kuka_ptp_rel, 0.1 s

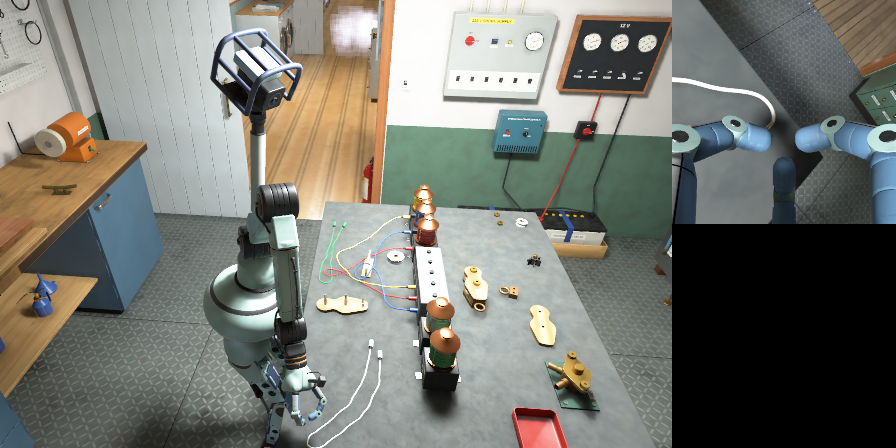R joints 64 32 124 1 -17 92, 219 -519 68, 22 -60 -77, -91 -41 6, 21, tips 0 -19 132, 16 9 132, -16 9 132. Torso joints 309. Base. Camera 352 -1206 1196, -7 82 -57, 100 9 1

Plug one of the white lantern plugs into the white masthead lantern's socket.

GRIP(21.2)
